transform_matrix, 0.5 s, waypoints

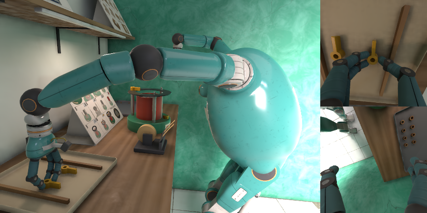R 401 -294 257, -1 0 -100, 100 -7 -1, 126, tips 0 -86 139, 12 85 140, -12 84 140. L 510 618 24, 1 -1 -100, -20 98 -2, 18, tips 0 18 145, 12 -17 146, -12 -17 146. Base. Camera 32 993 386, 33 -91 -24, -94 -35 4
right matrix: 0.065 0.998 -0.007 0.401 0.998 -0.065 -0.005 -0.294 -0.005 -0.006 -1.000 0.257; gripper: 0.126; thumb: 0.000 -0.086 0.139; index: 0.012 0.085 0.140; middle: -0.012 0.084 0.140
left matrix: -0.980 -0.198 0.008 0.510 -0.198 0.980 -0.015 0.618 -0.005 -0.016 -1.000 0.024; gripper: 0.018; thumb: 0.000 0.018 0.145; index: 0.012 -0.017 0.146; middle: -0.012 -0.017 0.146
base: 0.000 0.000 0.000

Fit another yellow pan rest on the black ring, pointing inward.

right middle: -0.012 0.085 0.140
left matrix: -0.980 -0.198 0.008 0.510 -0.198 0.980 -0.015 0.618 -0.005 -0.016 -1.000 0.031; gripper: 0.001; thumb: 0.000 0.008 0.141; index: 0.012 -0.009 0.143; middle: -0.012 -0.009 0.143
